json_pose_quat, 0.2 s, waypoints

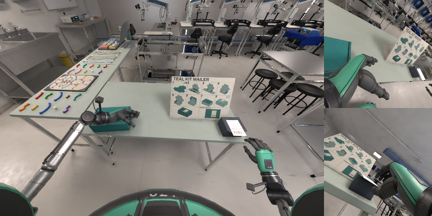R 350 -456 869, 88 -1 -47, 47 0 88, 28, tips 15 25 124, 21 69 125, 4 69 126, -12 69 122, -28 72 109. L 457 145 955, -14 -90 -40, -94 0 33, 96, tips 15 12 123, 21 -106 124, 4 -106 125, -13 -107 122, -28 -105 102. Base. Head 0 45. Camera 92 0 1426, 69 0 -73, 0 -100 0
{"right": {"position": [0.350, -0.456, 0.869], "rotation": [0.368, 0.609, 0.606, 0.357], "gripper": 0.028, "thumb": [0.015, 0.025, 0.124], "index": [0.021, 0.069, 0.125], "middle": [0.004, 0.069, 0.126], "ring": [-0.012, 0.069, 0.122], "little": [-0.028, 0.072, 0.109]}, "left": {"position": [0.457, 0.145, 0.955], "rotation": [0.472, 0.653, -0.525, 0.274], "gripper": 0.096, "thumb": [0.015, 0.012, 0.123], "index": [0.021, -0.106, 0.124], "middle": [0.004, -0.106, 0.125], "ring": [-0.013, -0.107, 0.122], "little": [-0.028, -0.105, 0.102]}, "base": [0.000, 0.000, 0.000], "head": [0.001, 0.787]}

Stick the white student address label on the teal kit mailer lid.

{"right": {"position": [0.354, -0.455, 0.860], "rotation": [0.382, 0.602, 0.596, 0.370], "gripper": 0.029, "middle": [0.004, 0.070, 0.125], "little": [-0.028, 0.072, 0.110]}, "left": {"index": [0.021, -0.105, 0.124], "ring": [-0.013, -0.106, 0.122]}}
